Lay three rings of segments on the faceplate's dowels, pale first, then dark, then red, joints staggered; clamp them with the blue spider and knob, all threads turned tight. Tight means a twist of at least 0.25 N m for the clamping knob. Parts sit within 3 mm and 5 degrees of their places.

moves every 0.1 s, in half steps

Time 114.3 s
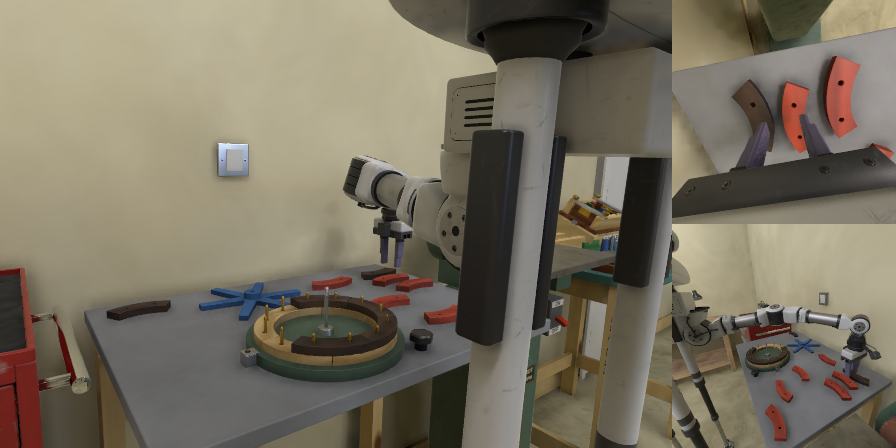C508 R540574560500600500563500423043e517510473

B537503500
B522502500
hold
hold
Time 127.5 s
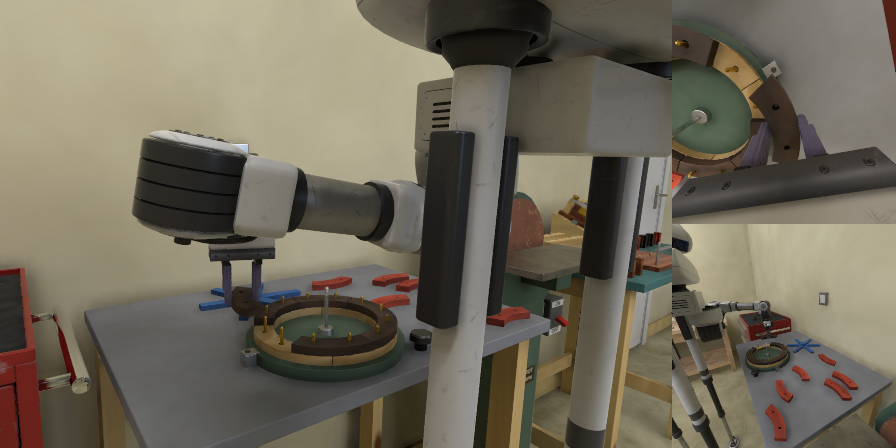C508 R461564438499600500407499463037e467505349

R574500453499458499500e535494452
R550500468501470499500
R531500481501482499500
R514500492
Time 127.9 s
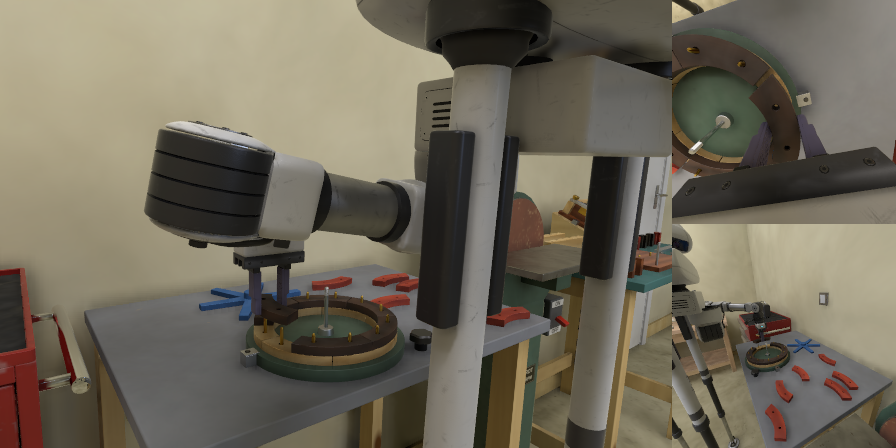C508 R472564431500600500418500443037e473504341

hold
hold
R500504500500498500500
R500508500
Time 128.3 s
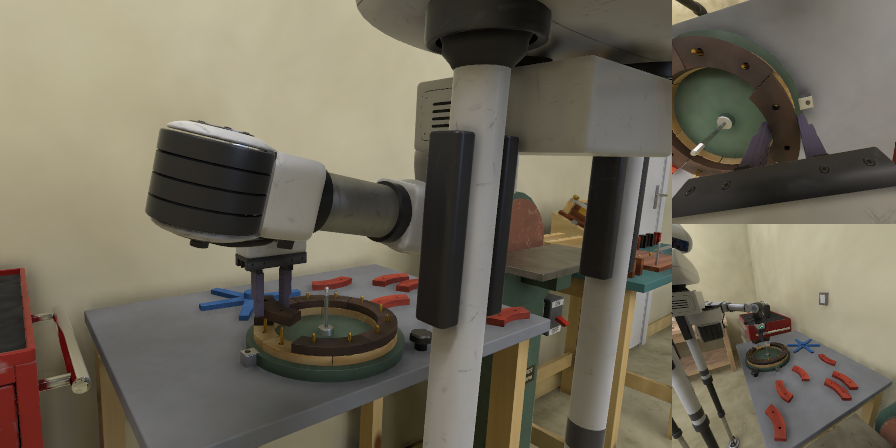C508 R473565431500600500419500442037e473504341

R500512500500498500500
R500516500
R500520500
R500522500
